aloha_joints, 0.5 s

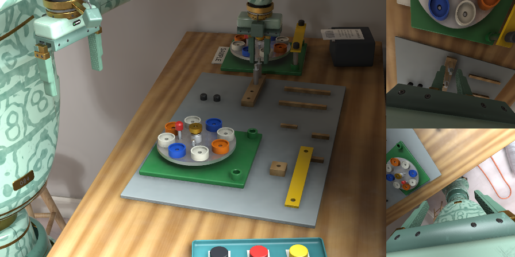R joints 137 12 -87 102 -90 113 -125, 349 12 294, 0 0 -100, 0 -100 0, 110. L joints 77 93 -67 78 126 -109 -50, 371 656 82, 0 0 -100, 94 35 0, 26. Torso joints 267. Base. Camera 1135 -722 794, -50 70 -51, 82 57 -4
[1.340, 1.627, -1.170, 1.367, 2.203, -1.896, -0.864, 0.24, 2.392, 0.202, -1.512, 1.774, -1.569, 1.975, -2.184, 1.00, 0.267, 0.000, 0.000, 0.000]

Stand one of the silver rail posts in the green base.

[1.310, 1.624, -1.201, 1.366, 2.177, -1.811, -0.905, 0.24, 2.392, 0.202, -1.513, 1.774, -1.569, 1.975, -2.184, 1.00, 0.267, 0.000, 0.000, 0.000]
